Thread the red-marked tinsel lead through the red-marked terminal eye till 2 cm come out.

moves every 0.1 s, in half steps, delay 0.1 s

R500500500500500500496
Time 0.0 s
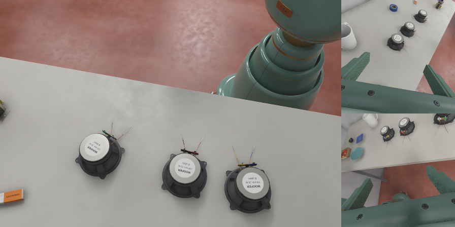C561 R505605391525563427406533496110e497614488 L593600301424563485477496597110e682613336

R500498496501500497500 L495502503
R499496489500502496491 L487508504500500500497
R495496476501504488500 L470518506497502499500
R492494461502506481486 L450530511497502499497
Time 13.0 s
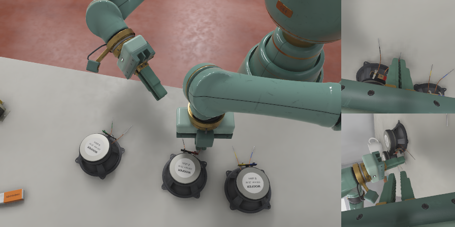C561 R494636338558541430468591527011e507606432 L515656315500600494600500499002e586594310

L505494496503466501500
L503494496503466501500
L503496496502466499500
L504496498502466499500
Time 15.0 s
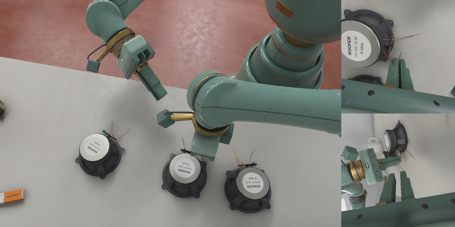C561 R494636338558541430468591527011e507606432 L517654313500600500525500597002e589597310

L503500501502466499500
L501500502500468500500
L499498503500472500500
L499498503500478500500e499494498
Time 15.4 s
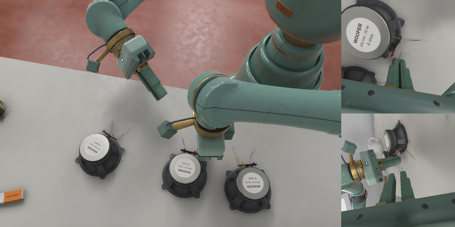C561 R494636338558541430468591527011e507606432 L517654313500600500499500600002e589598310

L501498502500486500500
hold
hold
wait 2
L500500500500496500500
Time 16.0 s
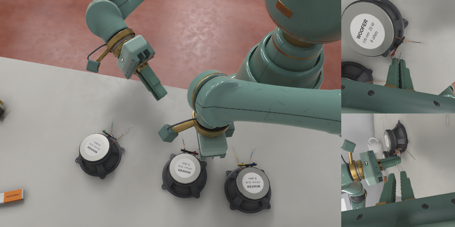C561 R494636338558541430468591527011e507606432 L517654313500600500491500600002e589597310

L500500500500488500500
L500498500500480500500
L498498501500472500500e498496501
L498498501500468500500
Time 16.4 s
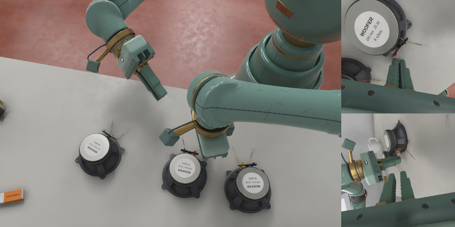C561 R494636338558541430468591527011e507606432 L516654313500600500480500598002e589597310

L499498503500468500500
L499500503500466500500
L499500503500466500500
L499498503500466500500e497492499
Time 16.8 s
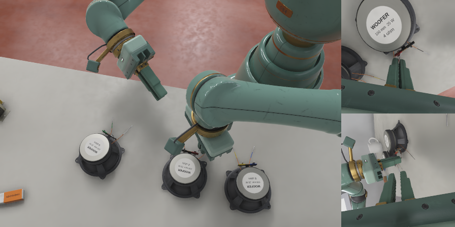C561 R494636338558541430468591527011e507606432 L516654313500600500456500590002e588597310

L499498503499466498500
L498498501500468500500
L499500503500470500500
L499498503500478500500
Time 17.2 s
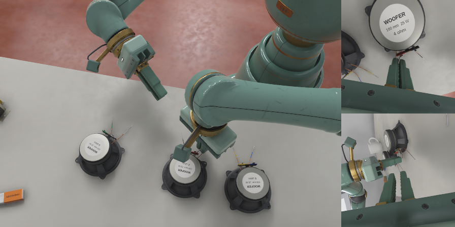C561 R494636338558541430468591527011e507606432 L515654313500600500435500576002e588597310

L499498503500486500500
R507502497 L500498500500492500500
R515506490
R526510481
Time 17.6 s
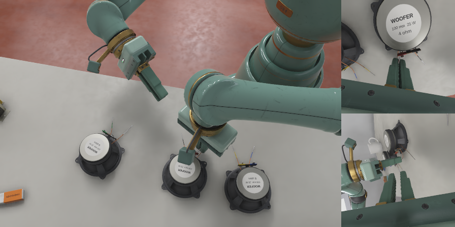C561 R494637337558541430468591527011e508606432 L515654313500600500427500569002e588597311

R533514475
R536516474
R538518473 L501500502
R537518471
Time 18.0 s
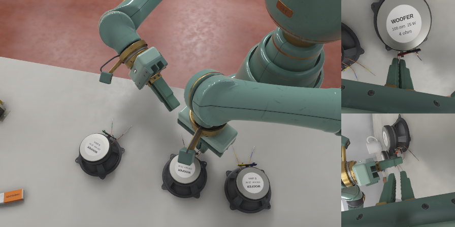C561 R501640332558541430468591526011e511607429 L515654313500600500427500569002e588597311

R539516470
R539516470
R536516474
R528512480
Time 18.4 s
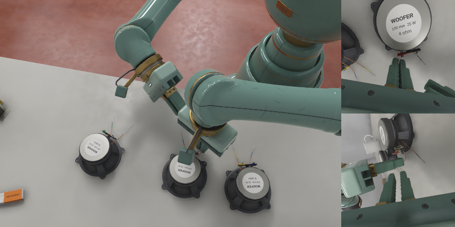C561 R510644325559541430468591526011e516607424 L515654314500600500427500569002e588597311

R518508487
hold
R502500499
hold
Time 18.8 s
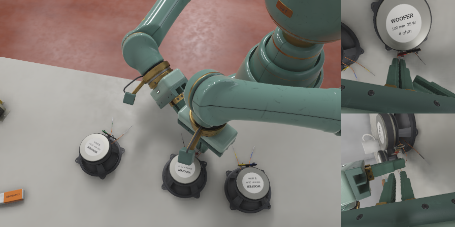C561 R513646323558541430468591527011e519605420 L515654313500600500428500569002e588597311

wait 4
L501496502
hold
hold
hold
R495496504 L502500499
R489492510
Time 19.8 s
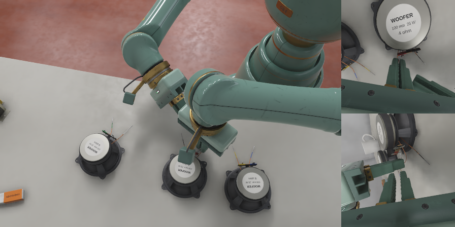C561 R513646323558541430468591527011e519605420 L515654314500600500428500569002e588597311

R480488519 L500500500
R472486525 L497498499
R467484527 L496498497
R467482527
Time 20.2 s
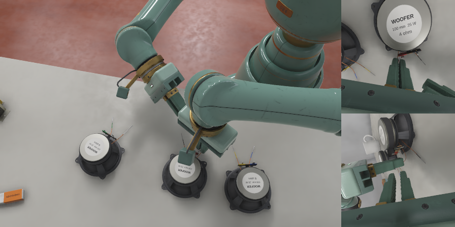C561 R509644326558541430468591527011e516607424 L515654313500600500428500569002e588597311

R468480526 L498500496498500501500
R468480526 L496500497497498504500
R467482527 L497500499494496505500e506496495
R467484527 L499500498490496507500
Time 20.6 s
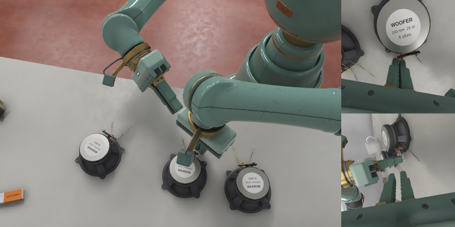C561 R501640332558541430468591527011e511607429 L514654313499600499427500568002e587597311

R468482526 L499500498489496510500
R472482525 L498502501489496510500e514498491
R476486520 L499502498489494510500
R485492514 L499500498489494510500e512496492
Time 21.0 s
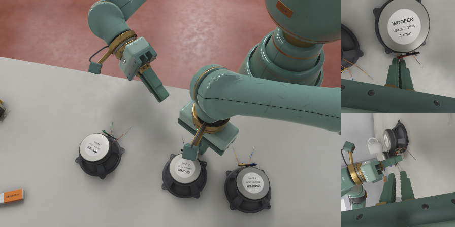C561 R494636338558541430468591527011e507606432 L514655312493599492425500566002e590597309

R493496508 L500500500489496510500
L500500500489496510500e508494494
L498502501489494510500
L497502499489494510500e505494496
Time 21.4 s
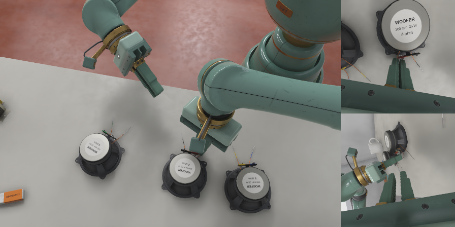C561 R492636340558541430468591527011e506605433 L514655312486598483423500563002e592596308

L499502498488494508500
L500500500488494508500
L499500498486496509500e503492496
L499500498486496509500
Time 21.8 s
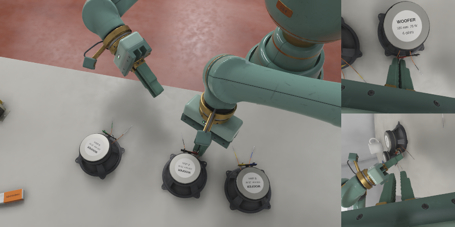C561 R492636339558541430468591527011e506605433 L513655312481595474420500560002e593596307

L497498499487494511500e498492496
L500500500489494510500
L499500498488494508500
L497498499486494509500e494490501
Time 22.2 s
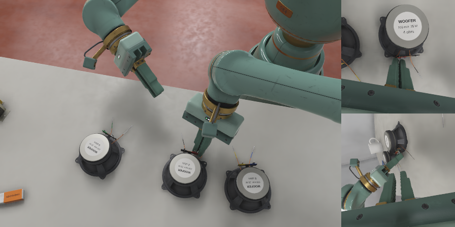C561 R492636339558541430468591527011e506605433 L513655311475590464418500557002e593594306

L497500504486494509500e487474500
L500500500486494509500e482464500
L499500498486496507500e481464502
L499498498489496505500e482468504
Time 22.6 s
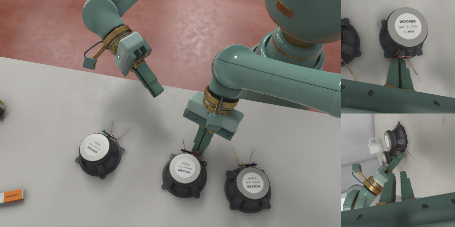C561 R492636339558541430468591527011e506605433 L512656311471584454415500553002e591590306

hold
hold
L502500499500500500500
hold
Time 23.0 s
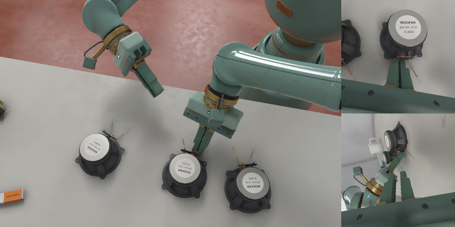C561 R492636339558541430468591527011e506605433 L512656311470581450414500552002e589586307

hold
L501498502e497492499
L504500503e496488500
L504502503e496488500
L502500504e495490503
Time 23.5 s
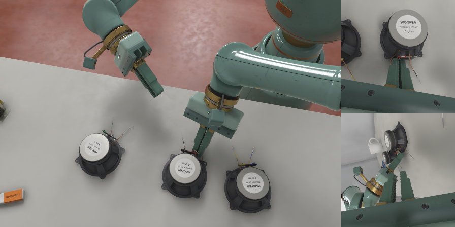C561 R492636339558541430468591527011e506605433 L512656311470581450414500552002e588584307

L503502505e495490503
Le495490503
hold
hold
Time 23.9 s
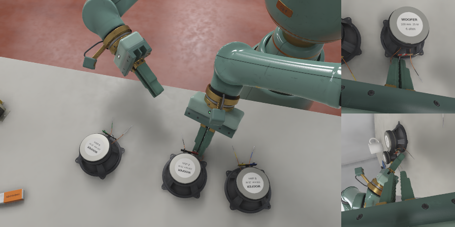C561 R492636339558541430468591527011e506605433 L512656311470581450414500552002e587582307

L503500501
hold
hold
L501498502507506497500e501486497
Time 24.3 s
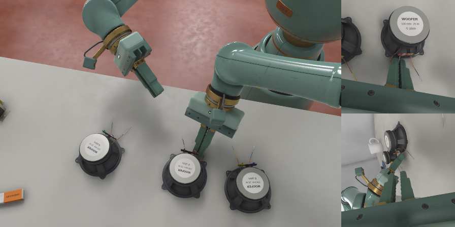C561 R492636339558541430468591527011e506605433 L513656312470581450414500552002e587582307

L504496505514510491500
L507496505520514486500e512482492
L507496505523518482500
L506496504524520482500
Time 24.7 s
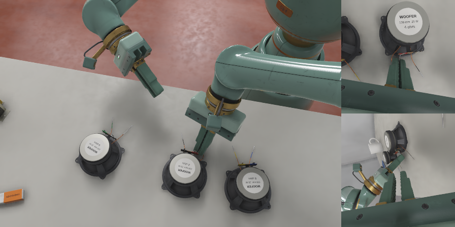C561 R492636339558541430468591527011e506605433 L513656312473588462419501559002e589579306

L505494506523524482500
L504494505518526482500
L504494503515528484500
L503494501512530483500
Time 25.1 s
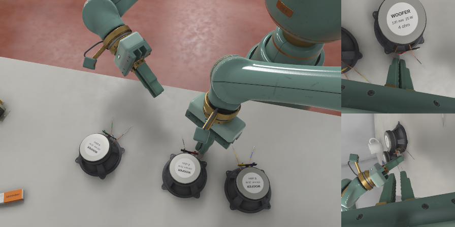C561 R492636339558541430468591527011e506604433 L514655313481596480431501572002e590577305

L504494500512532483500
L505496502512532483500
L505496502512530483500
L505494502510530484500
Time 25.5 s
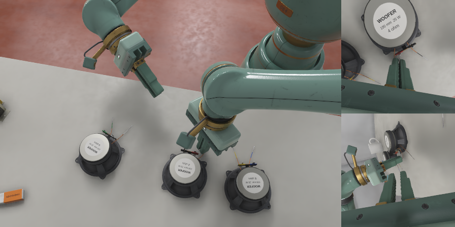C561 R492636339558541430468591527011e506604433 L515655313490599492450502587002e589576306

L506494499511530486500
L504496500508532489500
L504498500504534494500
L504498500501536497500
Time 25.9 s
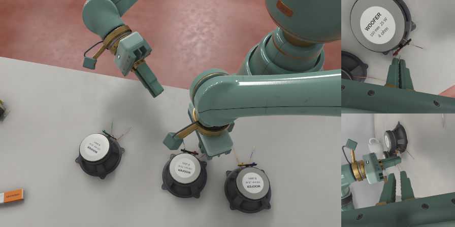C561 R492636339558541430468591527011e506604433 L516654313499600500472500596002e586576308

L503498501500536500500
L503498501500536500500
L502500499500536500500
L502500499500536500500
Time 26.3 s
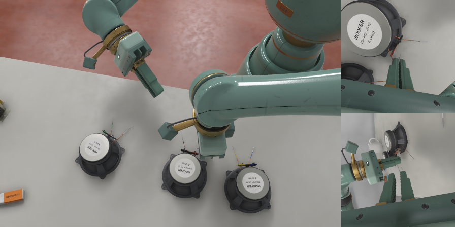C561 R492636339558541430468591527011e506604433 L517654313500600500499500600002e585575308

L502498499500536500500
L501498502500536500500
L501500502499536498500
L501500502499536498500
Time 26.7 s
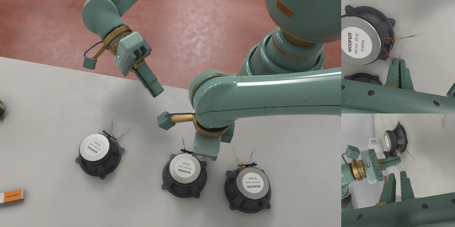C561 R492636339558541430468591527011e506604433 L517654313500600500526500596002e585574308

L501498502500536500500
L498498501498536501500
L498498501497536499500
L499498503499536498500
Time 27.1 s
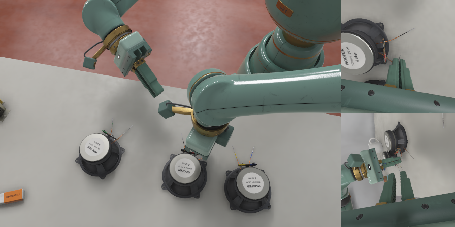C561 R492636339558541430468591527011e506604433 L516654313501600499552500585002e584574309

L501500502500536500500
L500500500500536500500
L499500503499536498500
L497500504497536499500
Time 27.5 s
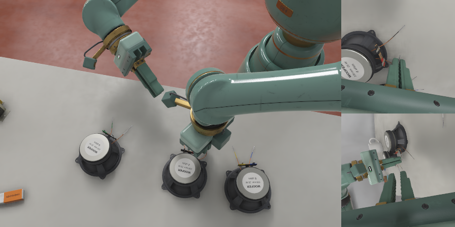C561 R492636339558541430468591527011e506604433 L516654313502600498573500568002e583573309

L497500504498534501500
L499502503498536501500
L499502503497536499500
L499502503499536498500
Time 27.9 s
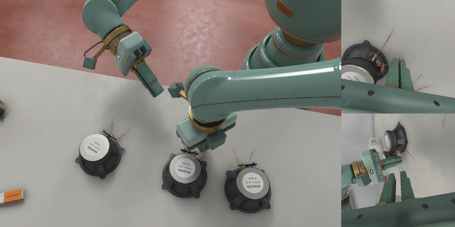C561 R492636339558541430468591527011e506604433 L516655314502600496589500545002e582573310

L500502504500536500500
L500502504498536501500
L500502504498536501500
L498504505498536501500
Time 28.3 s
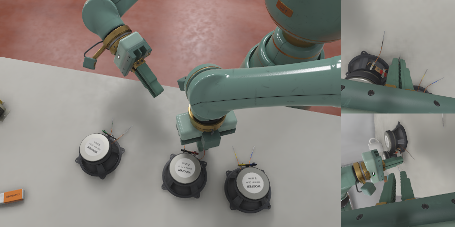C561 R492636339558541430468591527011e506604433 L515655314501600495598500519002e581572310

L498504505498536501500
L498502505498536501500
L498502505498536501500
L498504505498536501500
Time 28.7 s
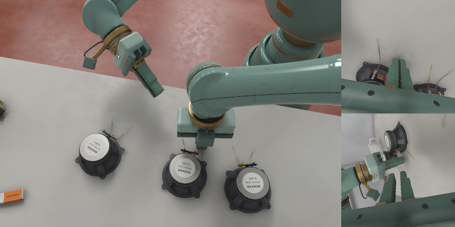C561 R492636339558541430468591527011e506604433 L515656315499600493600500492002e581572311

L499504507498536501500
L500504509498536501500
L501504511498534501500
L503506510498530501500
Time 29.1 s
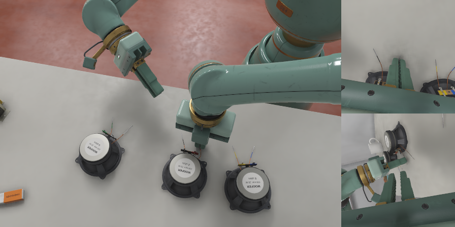C561 R492636339558541430468591527011e506604433 L514657317497600492594500465002e581572311

L503504505500524500510
L502502504500512500500
hold
hold
